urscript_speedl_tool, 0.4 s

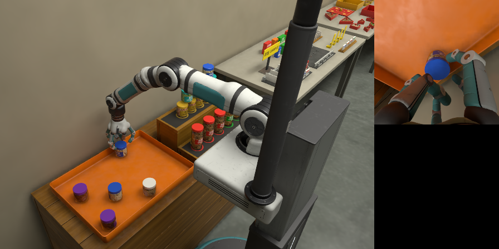R -293 1053 1213, 0 100 0, -65 0 76, 63, tips 0 28 100, 43 -14 146, 27 37 147, -26 36 147, -43 -14 147. Base. Camera 1141, 2 61 79, 100 -4 0

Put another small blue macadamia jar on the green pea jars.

speedl(in_tool([-0.001, -0.001, 0.046, 0.02, 0.02, 0.00]), a=5)
rq_move(154)
set_thumb([0.000, 0.000, 0.000])
set_index([0.000, 0.000, 0.000])
set_middle([0.000, 0.000, 0.000])
set_ring([0.000, 0.000, 0.000])
set_little([0.000, 0.000, 0.000])
set_base([0.000, 0.000, 0.000])
